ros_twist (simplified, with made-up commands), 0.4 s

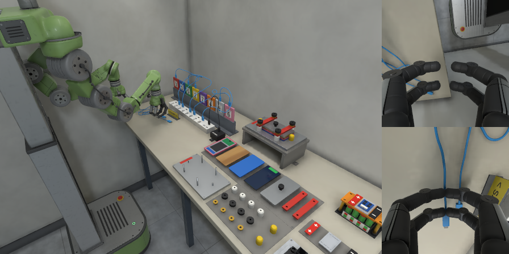R 501 37 844, 1 0 -100, 96 29 1, 0, tips 19 -7 131, 18 6 132, -18 8 131, -18 -7 131. L 317 178 909, 0 0 -100, -98 19 0, 15, tips 18 16 131, 18 -15 130, -18 -16 130, -18 15 130. Base. Camera -10 -1135 1557, 45 71 -54, 83 -56 -5

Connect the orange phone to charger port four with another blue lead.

right_twist: {linear: {x: -0.035, y: 0.166, z: 0.194}, angular: {x: -0.01, y: 0.02, z: 0.15}}
right_gripper: {position: 0.000}
right_thumb: {thumb_x: 0.000, thumb_y: 0.000, thumb_z: 0.000}
right_index: {index_x: 0.000, index_y: 0.000, index_z: 0.000}
right_middle: {middle_x: 0.000, middle_y: 0.000, middle_z: 0.000}
right_ring: {ring_x: 0.000, ring_y: 0.000, ring_z: 0.000}
left_twist: {linear: {x: 0.000, y: 0.000, z: 0.000}, angular: {x: 0.00, y: 0.00, z: 0.00}}
left_gripper: {position: 0.015}
left_thumb: {thumb_x: 0.000, thumb_y: 0.000, thumb_z: 0.000}
left_index: {index_x: 0.000, index_y: 0.000, index_z: 0.000}
left_middle: {middle_x: 0.000, middle_y: 0.000, middle_z: 0.000}
left_ring: {ring_x: 0.000, ring_y: 0.000, ring_z: 0.000}
cmd_vel: {linear: {x: 0.000, y: 0.000}, angular: {z: 0.000}}
